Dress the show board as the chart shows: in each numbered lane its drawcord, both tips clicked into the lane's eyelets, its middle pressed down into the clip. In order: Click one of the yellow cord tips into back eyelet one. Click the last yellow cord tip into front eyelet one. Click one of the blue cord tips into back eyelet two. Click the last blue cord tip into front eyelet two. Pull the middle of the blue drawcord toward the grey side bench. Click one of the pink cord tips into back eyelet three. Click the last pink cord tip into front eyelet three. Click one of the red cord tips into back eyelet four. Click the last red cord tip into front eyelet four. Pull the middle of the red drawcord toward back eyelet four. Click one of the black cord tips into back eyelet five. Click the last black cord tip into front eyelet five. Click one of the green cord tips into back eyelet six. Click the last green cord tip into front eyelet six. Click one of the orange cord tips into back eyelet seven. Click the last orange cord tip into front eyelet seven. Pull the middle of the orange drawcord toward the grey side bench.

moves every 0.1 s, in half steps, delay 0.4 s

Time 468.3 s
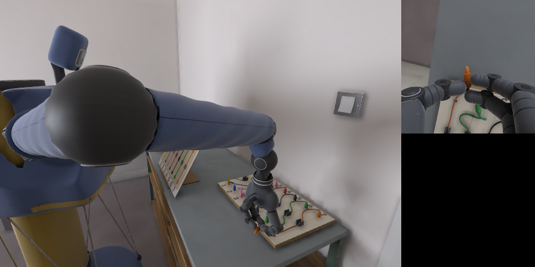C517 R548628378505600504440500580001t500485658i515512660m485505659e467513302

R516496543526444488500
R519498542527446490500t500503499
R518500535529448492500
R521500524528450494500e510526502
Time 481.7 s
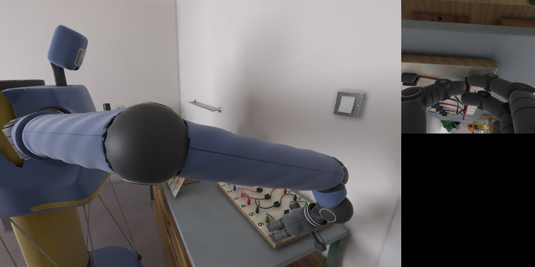C517 R566635380478581555407501462000t500485659i515508659m485499653e477525311

R491520510
R487518509
R485518505
R484518500
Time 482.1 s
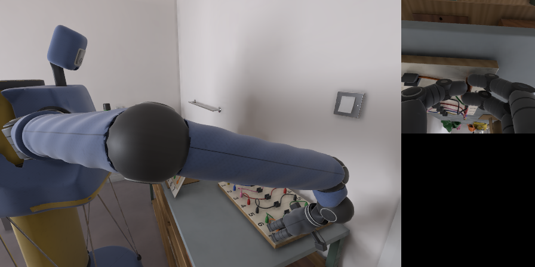C517 R567635380478581555407500463000t500487659i515508659m485501653e478525312

R486518497
R489516493
R494516499
R497514503
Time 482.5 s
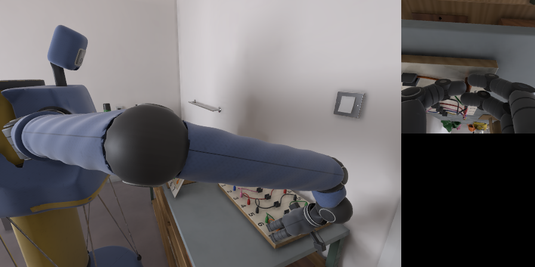C517 R566635380478581555407501463000t500485659i515508659m485498652e477525311

R497514505
hold
hold
R496504501
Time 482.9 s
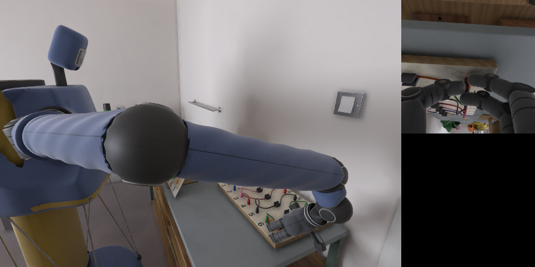C517 R566635380478581555407501462000t500485659i515508659m485498653e477525311

R496496499
R497496497
R495500497
R494506499t500504498
